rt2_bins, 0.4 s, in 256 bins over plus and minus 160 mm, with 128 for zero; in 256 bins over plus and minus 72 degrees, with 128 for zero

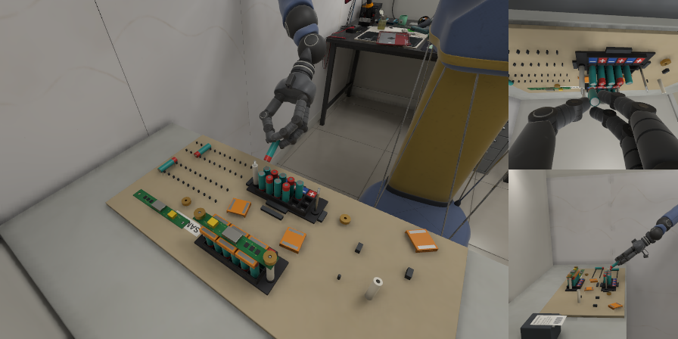R 650 -530 145, 82 -3 -56, 10 99 10, 3, tips 0 -15 176, 15 16 179, -15 5 175. Base. Camera 1147 -312 529, -64 -37 -67, -46 88 -5

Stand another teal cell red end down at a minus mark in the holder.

0 148 144 137 124 151 133 255 128 128 128 128 128 128 128 128 128 128 128 128
